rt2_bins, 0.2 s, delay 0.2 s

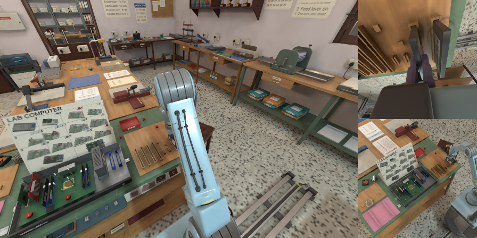R 528 -131 71, 1 -1 -100, -1 -100 1, 9. Base. Camera 13 139 666, 67 -41 -62, -52 -85 0

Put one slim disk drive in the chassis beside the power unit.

0 129 129 159 128 128 128 255 128 128 128
